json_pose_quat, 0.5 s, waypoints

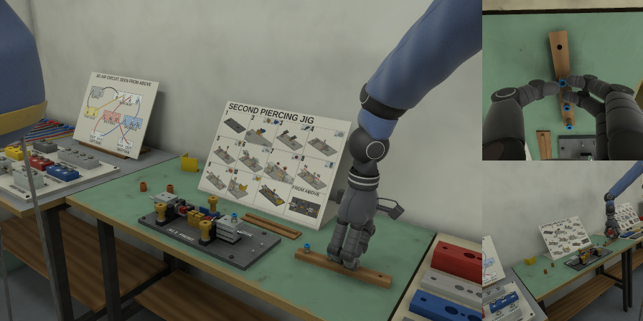R 464 -643 31, 0 1 -100, -91 42 0, 6, tips 0 -16 159, 15 15 160, -15 9 160. Base. Camera -317 -604 521, 91 25 -34, 27 -96 2
{"arm": {"position": [0.464, -0.643, 0.031], "rotation": [0.003, -0.537, 0.843, 0.002], "gripper": 0.006, "thumb": [0.000, -0.016, 0.159], "index": [0.015, 0.015, 0.160], "middle": [-0.015, 0.009, 0.160]}, "base": [0.000, 0.000, 0.000]}

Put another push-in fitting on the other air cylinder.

{"arm": {"rotation": [-0.001, -0.537, 0.843, 0.001], "gripper": 0.000, "thumb": [0.000, -0.010, 0.156], "index": [0.015, 0.009, 0.158], "middle": [-0.015, 0.008, 0.158]}}
